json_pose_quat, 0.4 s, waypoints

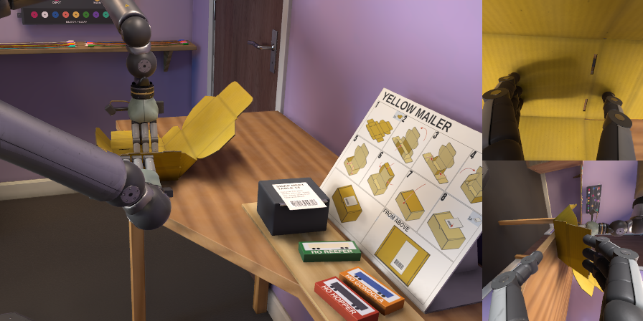R 411 -278 889, 6 97 -25, 2 25 97, 64, tips 0 -42 145, 23 40 146, 0 40 147, -23 40 147. L 481 45 837, 1 -1 -100, 9 100 -1, 126, tips 0 75 145, 23 -74 147, 0 -73 147, -23 -74 147. Base. Camera 258 -1339 1386, 31 87 -38, 95 -32 5
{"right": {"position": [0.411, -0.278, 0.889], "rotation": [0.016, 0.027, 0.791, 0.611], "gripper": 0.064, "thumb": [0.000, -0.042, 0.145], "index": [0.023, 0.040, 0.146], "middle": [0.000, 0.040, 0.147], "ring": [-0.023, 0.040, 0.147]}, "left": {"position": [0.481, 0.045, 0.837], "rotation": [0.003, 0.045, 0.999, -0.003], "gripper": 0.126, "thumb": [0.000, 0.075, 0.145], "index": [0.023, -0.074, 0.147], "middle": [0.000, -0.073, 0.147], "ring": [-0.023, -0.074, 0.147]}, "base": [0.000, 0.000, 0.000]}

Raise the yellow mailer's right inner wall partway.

{"right": {"position": [0.426, -0.263, 0.956], "rotation": [0.011, 0.029, 0.870, 0.491], "gripper": 0.065, "ring": [-0.023, 0.041, 0.147]}, "left": {"position": [0.476, 0.055, 0.867], "rotation": [-0.003, 0.071, 0.997, -0.008], "gripper": 0.119, "thumb": [0.000, 0.066, 0.149], "index": [0.023, -0.069, 0.148], "middle": [0.000, -0.072, 0.147], "ring": [-0.023, -0.072, 0.147]}}
